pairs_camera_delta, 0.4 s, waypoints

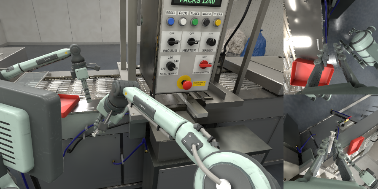R -157 125 640, -46 58 68, -78 -63 1, 11. L -274 17 869, 13 91 39, 41 31 -86, 19. Camera 1446, 4 -89 -46

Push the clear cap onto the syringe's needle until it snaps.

R: position x=+0 y=+0 z=+0 rotation rx=+0.0 ry=+0.0 rz=+0.1 grip=-11 | L: position x=-21 y=+6 z=+56 rotation rx=+4.7 ry=+7.2 rz=+12.9
